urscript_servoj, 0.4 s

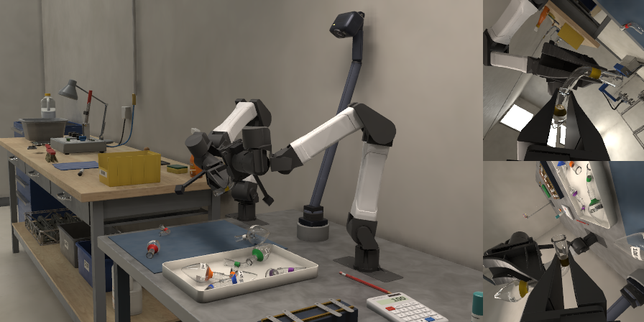R joints 25 -17 137 9 25 -107, 306 -34 1029, -9 96 -26, -31 -28 -91, 14. L joints 31 -8 131 -28 28 20, 285 -20 1080, -6 -100 -4, 91 -4 -42, 18. Camera 1057 1299 1331, -51 -85 -14, -85 52 1
servoj([0.4354, -0.2972, 2.3993, 0.1505, 0.4299, -1.8643]) # right
rq_move(207) # right
servoj([0.5436, -0.1402, 2.2840, -0.4832, 0.4874, 0.3515]) # left
rq_move(193) # left

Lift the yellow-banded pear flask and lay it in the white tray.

servoj([0.4353, -0.2982, 2.3957, 0.1504, 0.3683, -1.5711]) # right
rq_move(219) # right
rq_move(206) # left
